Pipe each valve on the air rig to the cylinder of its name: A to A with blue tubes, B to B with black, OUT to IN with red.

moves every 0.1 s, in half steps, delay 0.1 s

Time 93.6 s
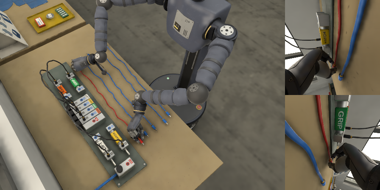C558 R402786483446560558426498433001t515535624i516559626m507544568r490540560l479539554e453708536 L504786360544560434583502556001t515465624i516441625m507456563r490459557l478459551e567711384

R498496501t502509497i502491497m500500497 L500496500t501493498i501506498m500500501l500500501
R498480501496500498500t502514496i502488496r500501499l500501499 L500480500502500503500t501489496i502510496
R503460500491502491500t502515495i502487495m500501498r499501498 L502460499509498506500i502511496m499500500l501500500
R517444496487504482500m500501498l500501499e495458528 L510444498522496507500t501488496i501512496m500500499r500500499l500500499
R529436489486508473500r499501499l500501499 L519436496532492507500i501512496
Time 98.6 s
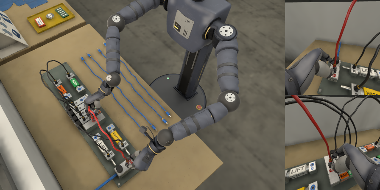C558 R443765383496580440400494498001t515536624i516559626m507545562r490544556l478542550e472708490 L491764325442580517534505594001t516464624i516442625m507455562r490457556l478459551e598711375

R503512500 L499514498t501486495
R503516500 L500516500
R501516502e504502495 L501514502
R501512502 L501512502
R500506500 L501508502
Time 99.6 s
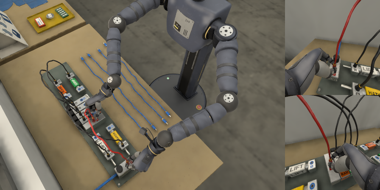C558 R444769383496580440400494498000t515536624i517558626m507545563r490544556l478542550e473709490 L491768325442580517534506594001t515464623i516442625m507455563r490457556l478459551e597713375

R500506500500508500500t503526489i505474488 L501508502499492498500t504466482i507533481
R503508500500516500500t504530486i506470485 L502510503497486500500t504466482i506534481
R504508499501518502500t504533483i507467482 L502512503497484500500t504465482
R505508497501516502500t505536480i508464479 L502514503500484500500t505466482i507534480e504506502
R502512496501514502500e520522483 L500514503500486500500
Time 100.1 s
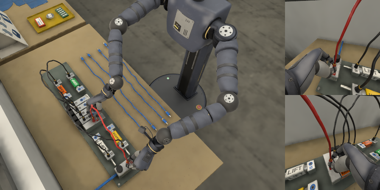C558 R444770383489580440401493508000t516537624i516558626m507545562r490544556l478542550e476711486 L491769326440580510526507596000t515463623i516442625m507455563r490457556l478459551e598715375

R503518498500514503500t504535481e523530484 L500520503497486500500
R503526498501514504500e527532483 L498528504496488498500
R502532496502514503500e532530480 L500536503496488498500
R501538494504510502500e531530481 L498542501497490500500
R502534496503508500500e524526488 L497540502499492498500
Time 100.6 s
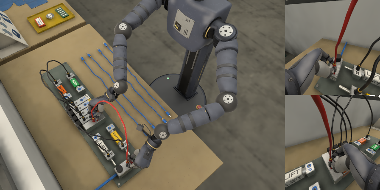C558 R444772383479579442403489520000t517538623i516559626m507545562r490544556l478542550e482717482 L491771326438579500514511598000t516462623i516441625m507454563r490457556l478459551e597718376

R500534497 L498536501
L497536500
L497536500502500496500
hold
hold
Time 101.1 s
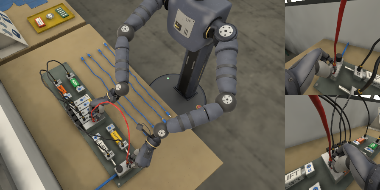C558 R444772383477578442403488523000t518539623i516559626m507545563r490544556l478542550e483718482 L491771326437578497512513599000t517461623i516441625m507454563r490457556l478459551e597719376

hold
R498522497503500493500 L496524498505500494500
R496510498501500492500 L498512497508500494500
R497500500500500490500e488506511 L498500497509500496500
R497490500501502492500 L499490496509500496500
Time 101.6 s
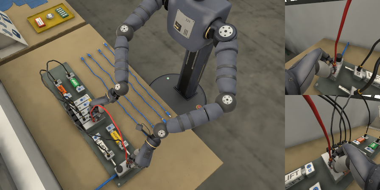C558 R444772383479579442403491522000t517538623i516559626m507545563r490544556l478542550e481718483 L491771326439579500512509599000t516462623i516441625m507454563r490457556l478459551e597718376

R498488501501502494500 L500490497
R498490501499500498500t504532483i507465481
Rt505533482i508464480
Rt506535481i508463479
hold
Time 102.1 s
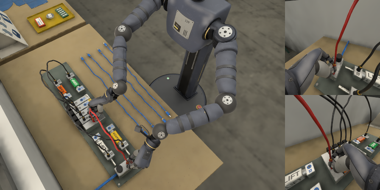C558 R444771383482580443403494523000t515538623i516559626m507545562r490544556l478542550e481718484 L491770326440580503512506599000t515462623i516441625m507454563r490457556l478459551e597716376

hold
hold
Lt506466481i507534481
hold
hold
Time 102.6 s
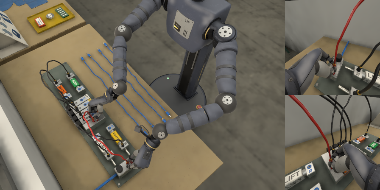C558 R444771383482580443403494523000t515538623i516559626m507545562r490544556l478542550e481718484 L491770326440580503512506599000t515462623i516441625m507454563r490457556l478459551e597716376

hold
hold
hold
hold
hold
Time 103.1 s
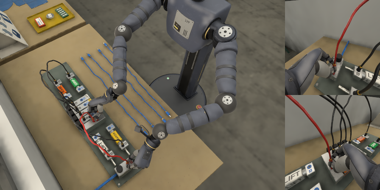C558 R444771383482580443403494523000t515538623i516559626m507545562r490544556l478542550e481718484 L491770326440580503512506599000t515462623i516441625m507454563r490457556l478459551e597716376

R500496503t504523490i504476490 L503496500t504478491i504522491
R500498503t501504499i501496499 L503498500t501496499i501504499
Rt500499500i499501500 Lt500501500i500499500
R501500502t500498500i499503500 L501500502t500502500i500498500
R501502502t500498499i499504499 Lt500502499i500498499
R502500503t500498499 L503498500
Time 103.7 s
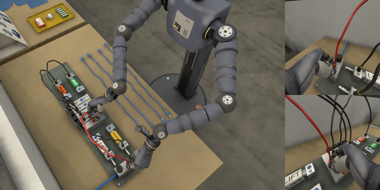C558 R444771383481580442403494523004t515534624i516562626m507545563r490544556l478542550e481718484 L491770325440580502512506599004t515466623i516439625m507454563r490457556l478459551e597717376

R504486509 L508484501i500499500
R507466520t500498500i499500500m500500502r500499501l500499501 L517466503t500503502m499502511r500503510l501502509
R508446546506498501500t500498501r500500503l500499503 L532444511497504495500t501495499i501506498m499502510l501502508
R509434572514494502500i500499500m500499507r500499505l501497504 L543434526495506489500t500502501i499500500m500501509r500502509l501502507e552456490
R507440593521488502500m500499504r500496505l501498505 L546442544490510482500i499499501m500500502r500500502l500500502
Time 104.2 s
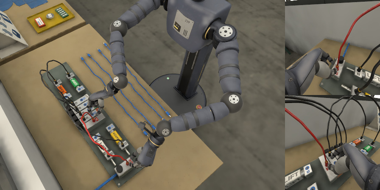C558 R445761392481582446403492521008t515531624i515563625m507544565r490543559l478540553e471713492 L497760328443582502514508599001t516465623i516441624m506457573r490460565l478461559e605711374

R505456604527484503500m499499507r500498506l500499503e438454578 L541456554487514478500m500500502r500500501
R502468611531484505500m499500505r500500503l500500502e445454582 L538470561484516474500
R502474611532484507500m500500505r500501503l500500502e454456581 L537476562485516472500l501500500
R503482613533482506500r500500502l501499502 L536484565484516470500
R502488614533482506500m500500502l500500502 L534488566485518472500
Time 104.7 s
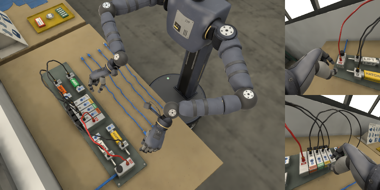C558 R446752421483592466401483503007t515531624i515563625m506543573r490541565l478539558e457702514 L509752343463593496530516594006t515469624i515437626m506457575r490460566l479461559e615704374

R500496615535482507500r500499501l500500502 L534496566485518472500
R500502615535482507500e480470580 L533502565484516470500e506498501
R502506614535482505500e485472579 L533508565482516471500e500492500
R501512612535482505500e489478579 L533512565485516472500e499486498
R501518612533482506500e493484581 L532514563485516472500
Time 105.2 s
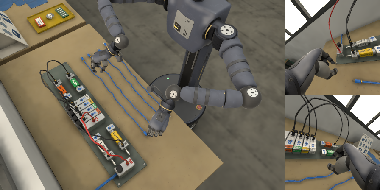C558 R446753452481598491404479481007t515531624i515563625m506543574r490540566l478539559e452695536 L519753360487598485548520585006t515469624i515437626m506457575r490460566l479461559e617702374

R501518612535482507500 L530518564485516472500
R501522612535484507500 L530522564485518472500
R501526609533484506500 L530526564485518472500
R501526609532482507500 L532526563482516471500
R499526610532482507500e516498579 L532526563482516471500
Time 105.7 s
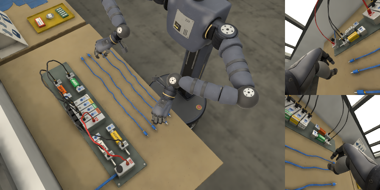C558 R446759483473595517410482460007t515531624i515563625m506543574r490540566l478539559e453694557 L528759376509595470566517573006t515469624i515437626m506457575r490460566l479461559e612702374

R499528610532484507500e519498579 L530528564485516472500e457510498
R501528609532484507500e524506583 L531530561485516472500
R503528608533482506500 L531528561483516473500
R503532608533484506500 L532530563485516472500
R501530602529484506500 L530528560486514473500
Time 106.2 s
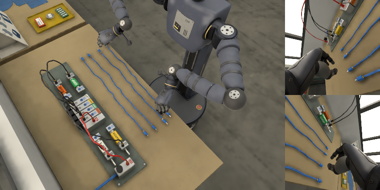C558 R446766513463585539419491442007t515531624i515563625m506543574r490540566l478539559e460696580 L537766393526585454579509560006t515469624i515437626m506457575r490460566l479461559e599706374

R501526592526486506500 L527526552486512476500
R501518568520490503500 L519518538490510482500
R500510542514494502500 L513512525495506489500
R500504517e524522527 L507506510
R501502504 L503504500499500498500
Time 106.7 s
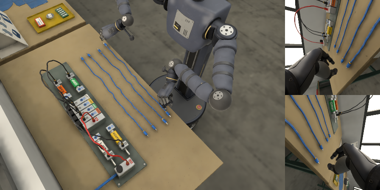C558 R446770529457576548424498435007t515531624i515563625m506543574r490540566l478539559e470701594 L542770401533577445584502554006t515469624i515437626m506457575r490460566l479461559e589711376

hold
hold
R500510500505500504500 L500512503495498496500e471488504
R500524500511498509500 L498526504489498491500e433472513
R499542498519498516500 L495540503481498487500e393458529
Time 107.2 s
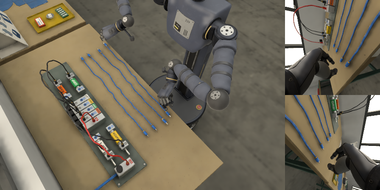C558 R446772529454573551425498434007t515531624i515563625m506543574r490540566l478539559e468703592 L542773401536573442584502554006t515469624i515437626m506457575r490460566l479461559e582709377

R499552498521498519500e460540433 L496550501476496483500e375464549
R502554499516498516500e474548442 L497550500479496488500e403490546
R503548500510500510500e485540462 L498546501487496492500e444516532
R503538500506500505500 L504540502
R502530499 L503532500
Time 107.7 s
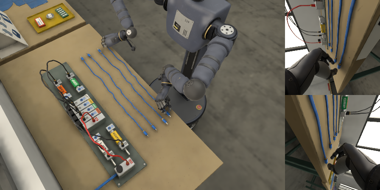C558 R446784529446560559425498433007t515531624i515563625m506543574r490540566l478539559e461712579 L542784401544560433582502557006t515469624i515437626m506457575r490460566l479461559e562708386

R500522500 L500522500
R500514500 L498512501
L500504500
hold
hold
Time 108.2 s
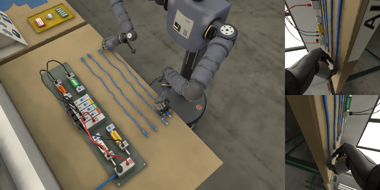C558 R446788529446560559425498433007t514531624i515563625m506543574r490540566l478539559e461714578 L542788401544560433582502557006t514469624i515437626m506457575r490460566l479461559e562710387

L500502500
Rt501503500i500497500 Lt501497501i501505500
Rt501504500i500496500 Lt501496501i501506500
Rt501504500i500495500 Lt501495500i501507500
Rt501504500i501494500 Lt501493499i501508499
Rt501504500i501494500 Lt501498499i501508499
Rt501500500 Lt501493498i501510497m500500499r500500499
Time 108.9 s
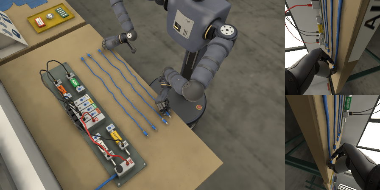C558 R446787529445560559426498433003t514534624i515560626m506543574r490540566l478539559e461714578 L542787401544560433582502557002t514465625i515441627m506457575r490460566l479461559e562710387

Rt501505498i501492497m500500499 Lt502487496i503515494m500500497r500500497l500500498
Rt502511496i503487495m500500497r500500497l501501498 Lt502482494i503519492
Rt502517494i503483493 L503502500m500500497r500500497l501500497
R501496502t502516495m500500497r500500497l501501497 L503496500m500500497r500500497
R501492502m500500497r500500497 L503492500m500500497l501499498
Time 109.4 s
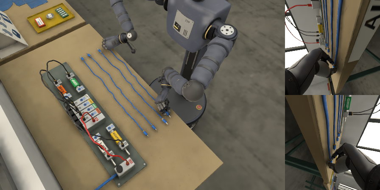C558 R446787529445560559426498433000t515536624i516558626m506544572r490540563l479540558e461714578 L542787401544560433582502556000t514464624i516442626m506457571r490460563l479461557e562710387

R500490500t501513496i502487495m500500497r500500497l500500498 L500492500t502485495i503516494m500500497r500500497l500500498
Rt501508498i501491497m500500497r500500497l500500498 Lt502490497i502511496m500500497l500500498
Rt501506498i501493498m500500497r500500497l500500498 L500498500t501492498i501509497m500500497r500499497l500500498
Rt501507498m500500497l500501498 Lm500500497l500499498
R500496500t501509497i501491497m500500497r500501498l500501498 L500496500t501489497i502511497
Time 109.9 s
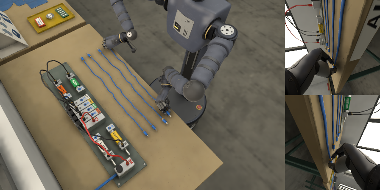C558 R446786529446560559426498433001t515535624i516558626m506544567r490540559l479540554e461713578 L542786401544560434582502557001t514465625i516442626m506456567r490460559l479460553e562709386

R500480500495500496500t501513496i502487496m500500497l500501498 L500480500504500502500t502485495i503515495m500499498r500499499l500499499
R498460501491502491500t502514496i503486495 L500460500509500506500t502484495m500499498r500499499l500499499
R499444498487504482500m500501498r499501499l500501498 L500444503520496508500i502516494m500499498e541446471
R503440493486508473500i502486495 L498438504530492508500r499499499l500499499
R502442489487510468500 L493442505535490505500
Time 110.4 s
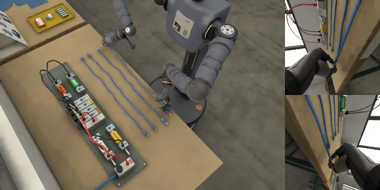C558 R446778529453569556424501435001t515535624i517558626m506545564r490541557l478542551e465706588 L542777402543569441581499558001t514465625i516442626m506455564r490458557l478459552e570699381

R502448486489510464500t502514495r500501499 L492450506538490502500e564448477
R501454487489510464500 L492456506537490501500e561458482
R501458487489512464500 L492456506537488501500e563466482
R501460487492512464500 L490458507537488501500
R502460486492510464500 L490460507537488501500
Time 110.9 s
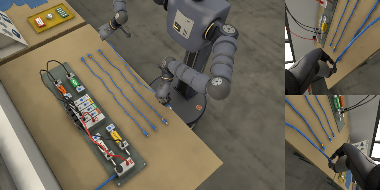C558 R447765525484584551421520442001t515535624i516558626m506545563r490542556l478542551e469699593 L540765405546584472575480563001t514465625i516442626m506455563r490458557l478458551e587689376

R502462486492512464500 L490462507537488501500
R501462484489512464500 L489462505537488501500
R498462480487512465500 L483462504537486504500
R496460473486514466500 L478462503535484505500
R493460466486516466500 L470460502533484506500
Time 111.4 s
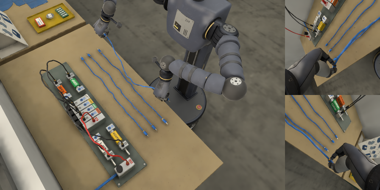C558 R449755520517589542425539447001t515535624i516558626m506545563r490542556l478542551e468696593 L536755408545589507569460561001t514465625i516442626m506455563r490458557l478458551e598687374

R488460459484516467500 L461460500533482509500
R484460450482518471500 L452460497531480513500
R481458442480520475500 L442460494528478515500
R477460433478520479500 L431460492522476517500
R471462425476522483500e480486461 L421462492518472519500e473492504
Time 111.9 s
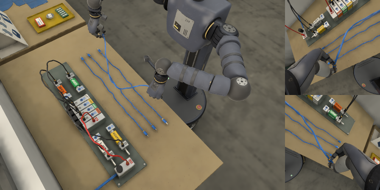C558 R446744507546586523429551452001t515535624i516558626m506545563r490542556l478542551e463694584 L523744409532587538563450560001t514465625i516442626m506455563r490458557l478458551e598687374

R466466417475524488500 L413464491515470521500e467490506
R464466410474526494500 L408466487509470523500
R463472409473526497500t502515495i503485494r500501499 L405470486504470524500
R459476407476524500500t502518494i503482493 L404474485502468523500t502482494i503519493r500499499
R455482405477524502500t502521492i504479491 L402478483499468523500t503479492i504522491
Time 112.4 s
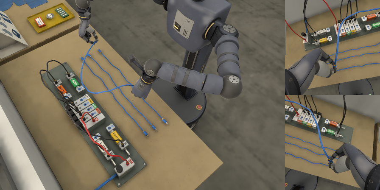C558 R437735482554583491423546457001t515535624i516558626m506545563r490543556l478542551e457692571 L498735406503586552554455571001t514465625i516442626m506455563r490458557l478458551e587685376

R454486403476524504500t502524490i504477489 L402484483496468522500t504476490i505524489e445492516
R450494405477524509500t503526489i505474488e485498444 L405492484492468523500t504473489i505527488e445492519
R448500405479522512500t503529487i505472486e487498440 L411496485489470522500t504471487i506529485e446494521
R444506407483520517500 L415502484485470520500t504470486i506530484
R443516408484520519500t504529487 L417510483481470518500
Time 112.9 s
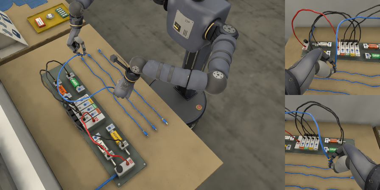C558 R423733455545582465412533465000t514536624i516557625m506545563r490543556l478542551e453692554 L471732401472586543539469587000t515464624i516443626m506455563r490457556l478458551e572684382

R441524412484520523500 L421520482480470517500i506530485
R440534415486518525500 L426528481477472516500
R441544419488518525500e499520422 L429536482477472516500
R444556424488518525500e502524423 L434550483477472516500
R452574436487516524500 L445570485479474515500
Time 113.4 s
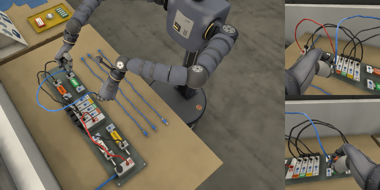C558 R407741432522583449403512478000t514536624i516557625m506545563r490543556l478542551e452697535 L450739395451586517518490598000t514464624i516442626m506455563r490457556l478458551e554689392

R464592452488514521500 L458586488480478514500e447548542
R477600475490512517500 L474596491485482513500
R489594488492508513500 L489594495490488510500
R496572498496504508500 L499572498493492507500
R499544498497502507500t504525489i504475488m500500499 L499544498t504474489i505528487m500500499
